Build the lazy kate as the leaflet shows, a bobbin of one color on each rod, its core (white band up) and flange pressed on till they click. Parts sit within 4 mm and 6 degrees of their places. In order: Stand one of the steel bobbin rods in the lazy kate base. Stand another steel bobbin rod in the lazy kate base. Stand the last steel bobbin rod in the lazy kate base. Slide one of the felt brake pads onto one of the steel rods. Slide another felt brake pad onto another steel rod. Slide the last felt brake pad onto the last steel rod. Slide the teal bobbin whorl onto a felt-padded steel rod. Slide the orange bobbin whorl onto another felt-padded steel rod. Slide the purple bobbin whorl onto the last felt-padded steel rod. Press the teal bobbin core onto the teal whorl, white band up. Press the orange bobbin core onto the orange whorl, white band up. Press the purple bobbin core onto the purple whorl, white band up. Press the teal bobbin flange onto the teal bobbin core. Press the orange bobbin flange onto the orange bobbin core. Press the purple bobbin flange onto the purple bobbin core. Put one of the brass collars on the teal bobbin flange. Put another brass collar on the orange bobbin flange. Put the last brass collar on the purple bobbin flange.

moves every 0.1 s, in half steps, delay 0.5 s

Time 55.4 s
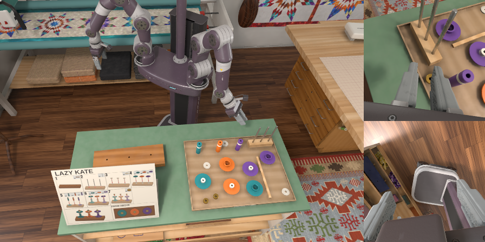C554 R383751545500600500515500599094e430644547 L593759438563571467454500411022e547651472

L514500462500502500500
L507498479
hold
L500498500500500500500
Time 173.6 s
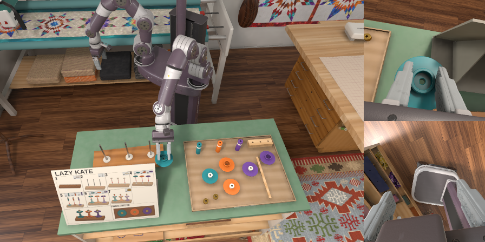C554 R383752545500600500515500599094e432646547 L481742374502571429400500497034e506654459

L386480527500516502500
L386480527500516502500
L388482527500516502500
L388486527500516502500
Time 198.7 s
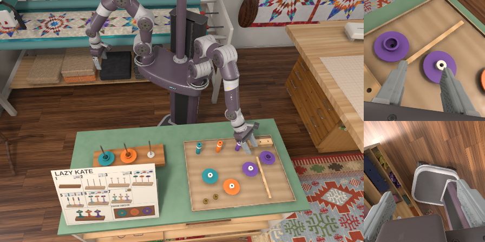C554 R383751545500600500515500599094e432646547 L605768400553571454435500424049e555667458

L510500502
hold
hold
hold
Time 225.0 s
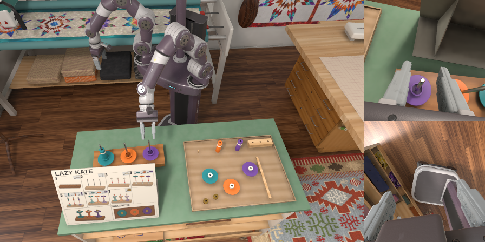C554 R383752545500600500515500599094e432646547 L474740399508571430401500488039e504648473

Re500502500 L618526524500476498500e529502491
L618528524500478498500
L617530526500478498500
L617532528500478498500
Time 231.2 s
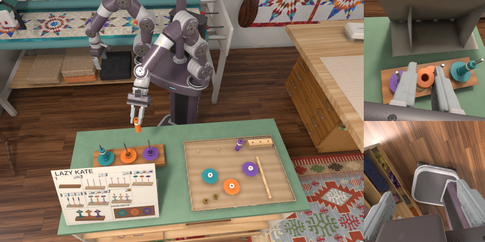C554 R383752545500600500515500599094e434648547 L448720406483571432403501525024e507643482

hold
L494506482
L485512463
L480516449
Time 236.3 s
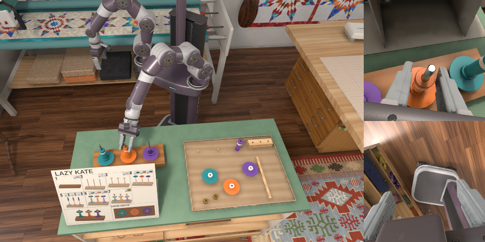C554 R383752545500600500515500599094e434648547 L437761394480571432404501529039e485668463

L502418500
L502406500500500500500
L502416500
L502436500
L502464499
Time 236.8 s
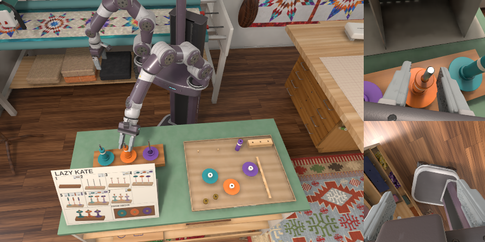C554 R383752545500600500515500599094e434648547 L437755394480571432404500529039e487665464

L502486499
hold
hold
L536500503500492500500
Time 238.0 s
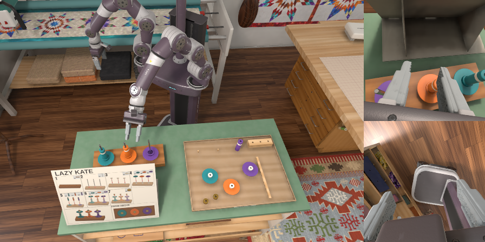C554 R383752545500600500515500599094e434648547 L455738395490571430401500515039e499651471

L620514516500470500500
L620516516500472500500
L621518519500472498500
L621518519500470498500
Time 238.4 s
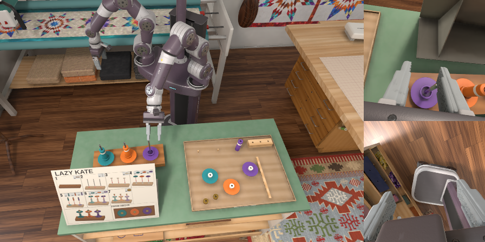C554 R383752545500600500515500599094e434648547 L480741397503571429400500495039e508648473

L619518520500470498500
L618520522500470498500
L618520522500470498500
L618520524500470500500
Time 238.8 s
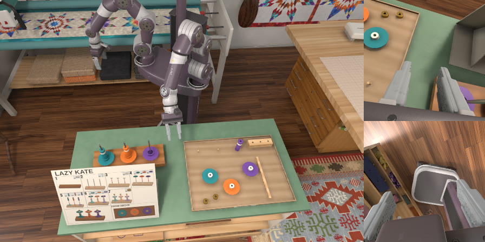C554 R383752545500600500515500599094e434648547 L505745401517571431403499476039e516647475

L618522524500472500500
L615522525500472498500
L615522527500470498500e532512481
L615524527500470498500e535512478
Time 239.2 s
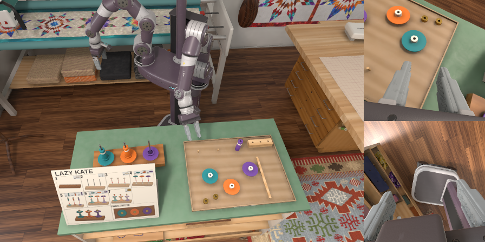C554 R383752545500600500515500599094e434648547 L529749405531571436410500456039e523648475

L614524529500472498500e539514475
L609524528500472498500e540516479
Re504500501 L600522528500474498500e539520483
L581518523500478498500
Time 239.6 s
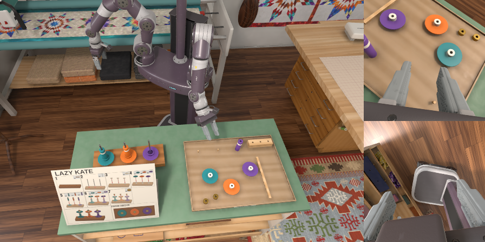C554 R383751545500600500515500599094e434648547 L553753410542571444420499439039e530650474

L558512517500484498500
L531506510
L511502505
hold
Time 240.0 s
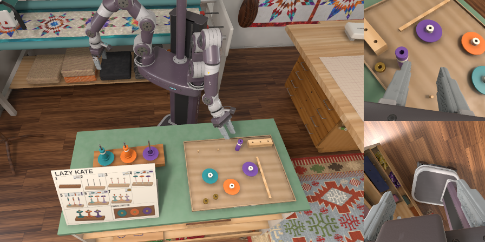C554 R383751545500600500515500599094e434648547 L576759416552571453433500426039e538654470

hold
hold
hold
L498500500
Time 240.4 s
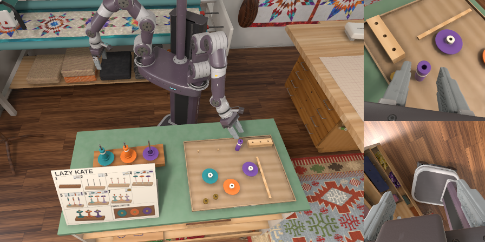C554 R383751545500600500515500599094e434648547 L584761418556571457438500421039e542656469

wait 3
L516512486
L530524473
L529530476
L516530486
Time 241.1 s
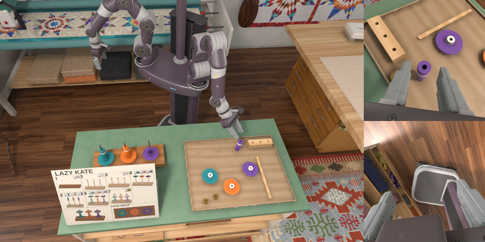C554 R383751545500600500515500599094e434648547 L583761418556571457439500421039e542656468

L507530496
L502530499
L502530500
L502526499
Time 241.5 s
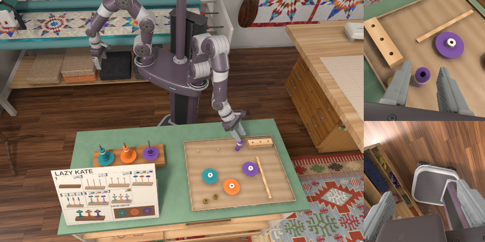C554 R383751545500600500515500599094e434648547 L588765414556571457439501421039e545660463

L502516500
L500506500
hold
L498498501498500500460
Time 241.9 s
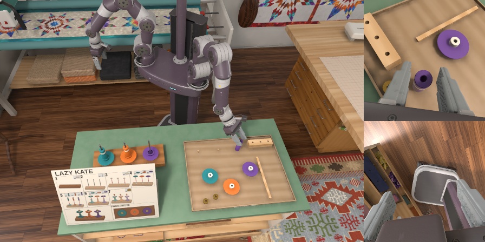C554 R383751545500600500515500599094e434648547 L589772413556571457439500421039e547665459

hold
L500498500500500500500
hold
hold
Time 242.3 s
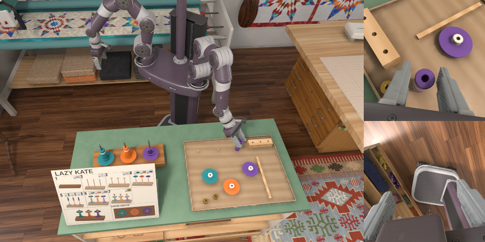C554 R383751545500600500515500599094e434648547 L589774413556571457439500421039e548667458

hold
L500476502
L498456501
L487452501500504500500
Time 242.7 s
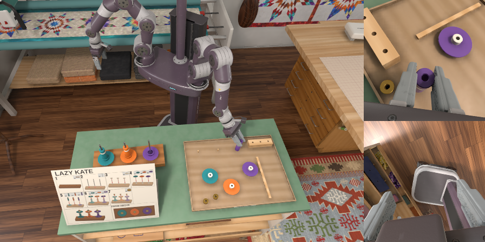C554 R383751545500600500515500599094e434648547 L589774413556571457439500421024e548667458

L472456497500508500500
L442454491500516500500
L417450487500526500500
L403448485500532500500
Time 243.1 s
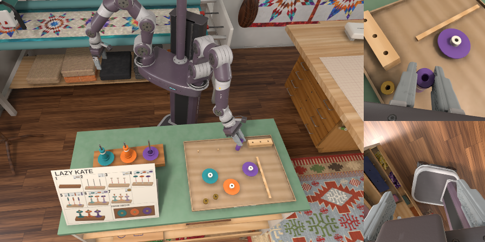C554 R383751545500600500515500599094e434648547 L589768413556571456438500421024e547664460

L396452486500532502500
L394454485500534502500
Re500502500 L394456485500534502500e469464533
L394456487501534502500
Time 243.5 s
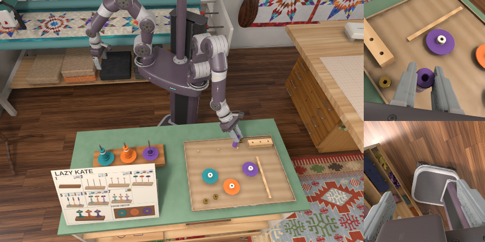C554 R383751545500600500515500599094e434648547 L575758411550570449428501431024e540656468

L391456489501534502500
L391456491500534502500
L392456495500534502500
L393456497500534502500
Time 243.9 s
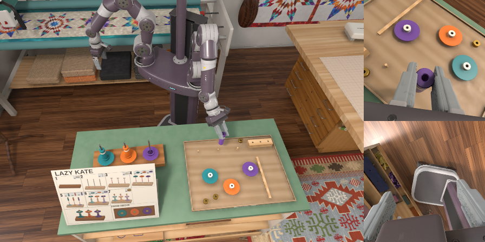C554 R383751545500600500515500599094e434648547 L556750408538570440415500447024e532649477

L391456499500534502500
L390456501500534502500
L392456503500534502500
L391456507500532502500
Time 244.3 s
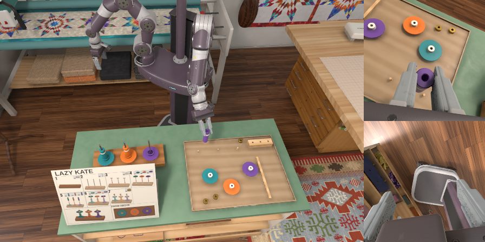C554 R383752545500600500515500599094e434648547 L533741407523571433405500468024e528643484

L390456509500532502500
L390458509500534500500
L390460509500534500500
L399466509500530502500
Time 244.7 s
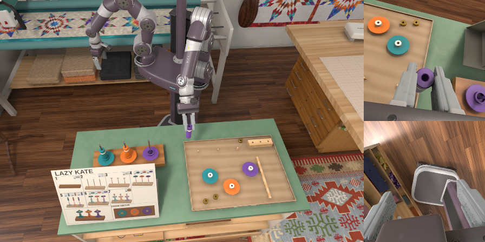C554 R383752545500600500515500599094e434648547 L511732407507571429400500491024e526640490

L411474510501526502500
L434486508501520502500
L457498506500514502500
L479502501
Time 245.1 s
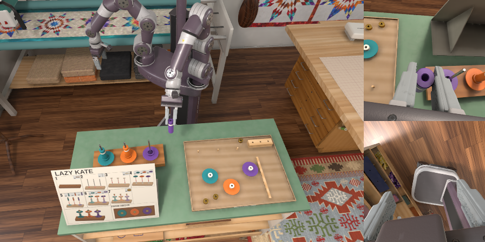C554 R383752545500600500515500599094e434648547 L485723409489571430401501516024e525638492

hold
hold
hold
hold
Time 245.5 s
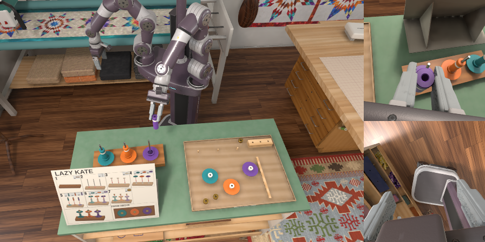C554 R383752545500600500515500599094e434648547 L473720411481571432404500527024e523638491

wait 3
L496506483
L487512464
L482518450
L480518448
L483514454
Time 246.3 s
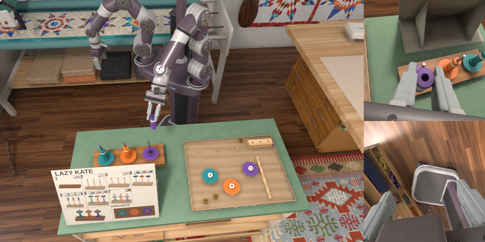C554 R383752545500600500515500599094e434648547 L472721411480571432404500528024e522638490

L488508468
L496506484
L501506496
L502508500
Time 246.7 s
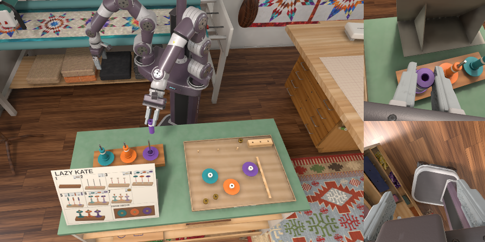C554 R383752545500600500515500599094e434648547 L469724401480571432404500528024e516641482

L502508500
L502508500
L502508500
hold
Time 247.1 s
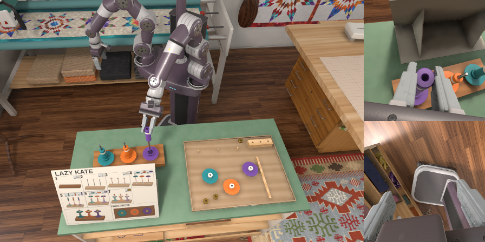C554 R383752545500600500515500599094e434648547 L467727397480571432404500528024e513642478

hold
hold
L501526502
L500556502
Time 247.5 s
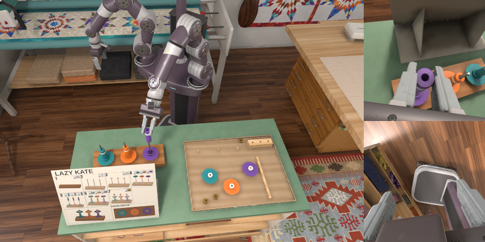C554 R383752545500600500515500599094e434648547 L467729397480571432404500528024e512643477

L500570502
L499572504
L499572506
L499570504
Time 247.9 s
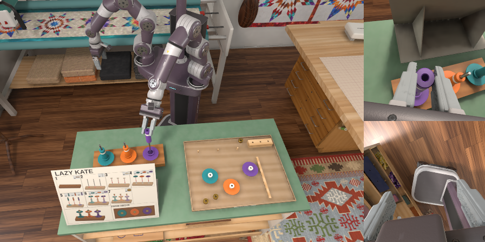C554 R383752545500600500515500599094e434648547 L467729397480570432404500528024e511644476

L499562504
L499552504
L501538502
L501526502
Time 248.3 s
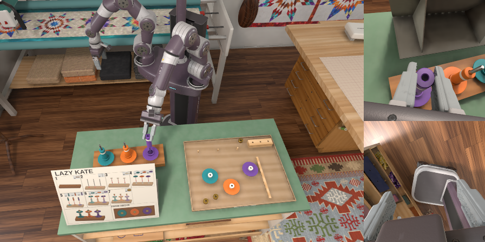C554 R383752545500600500515500599094e434648547 L466744397480570432404500528024e506652471

L502520500
L502520500
L502522500
L501526502502500499500
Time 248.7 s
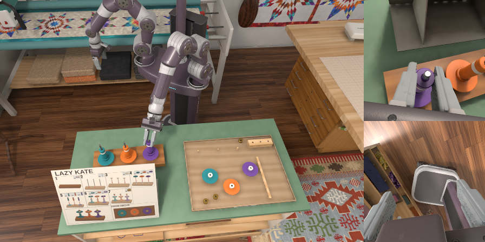C554 R383752545500600500515500599094e434648547 L466757398480570432404500528024e502659466

L500528500
L502526500
L502520500
L502512499
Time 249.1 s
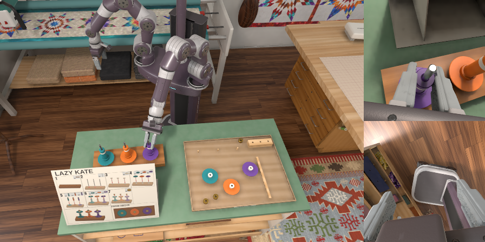C554 R383751546500600500515500599094e434648547 L466761398479570431404500529024e501662465

L502506500
L502504500
L502502500
hold
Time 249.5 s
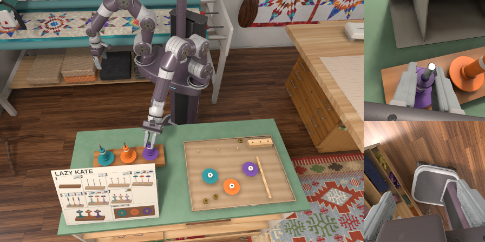C554 R383752546500600500515500599094e434648547 L466761398480569431404500528024e501662465

hold
L501502502502500500515
hold
hold
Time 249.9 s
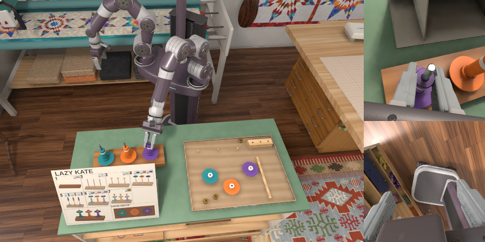C554 R383752545500600500515500599094e434648547 L466761397480570432404500528024e501661465

hold
L502482500
L502452500
L502422500
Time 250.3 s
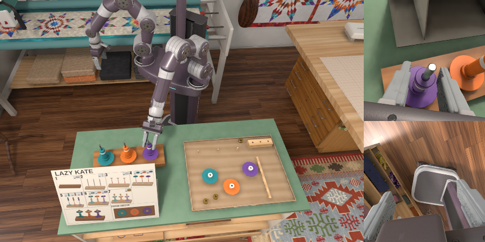C554 R383752545500600500515500599094e434648547 L466761398480571432404500528039e501661465

L502406500
L501410502
L500430500
L500456500
L500480500
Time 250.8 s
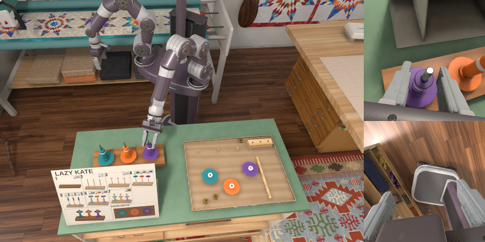C554 R383752545500600500515500599094e434648547 L466755398480571432404500528039e504655468

hold
L502500500
hold
L518506494498498500500
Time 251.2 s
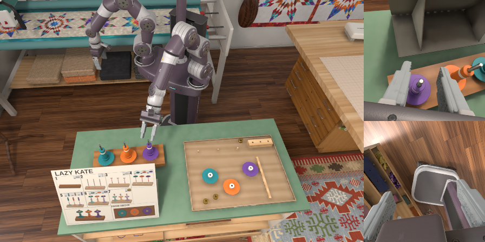C554 R383752545500600500515500599094e434648547 L466738398480571433404500528039e509647474

L546518483498490500500
L573532471500482500500
L591540466500476500500
L602546464500474500500
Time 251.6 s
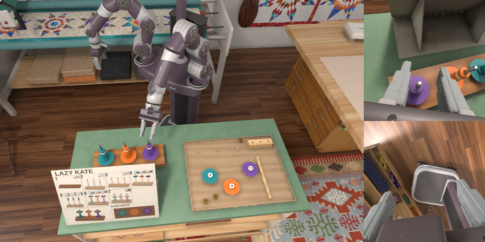C554 R383752545500600500515500599094e434648547 L466737398480571433404500528039e509647474

L606546465500472500500
L607548468500472500500e518526461
L609548470500472500500e519524457
L608546472500472500500
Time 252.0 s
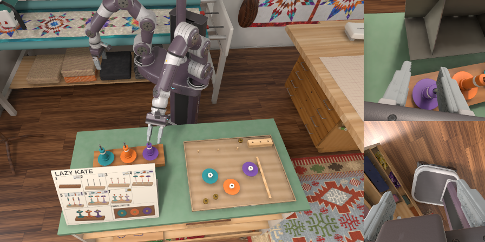C554 R383752545500600500515500599094e434648547 L479743392488571431402500518039e511650470

L610546474499472498500
L609546476499472498500
L609546478498472500500
L608546480500474500500
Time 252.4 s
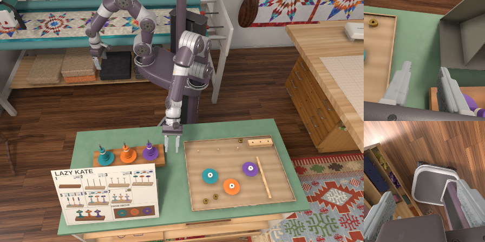C554 R383752545500600500515500599094e434648547 L501753385501571430400499499039e515655463

L603544483500474498500
L590538488499478498500
L568528493498482500500
L544516497498488500500
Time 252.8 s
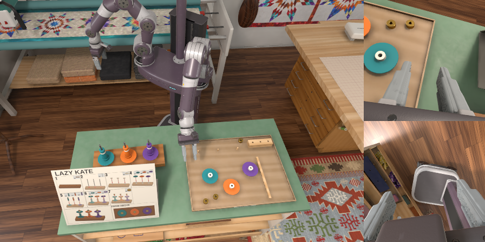C554 R383752545500600500515500599094e434648547 L523763380514571431402499479039e522662454

hold
L506498501
hold
hold
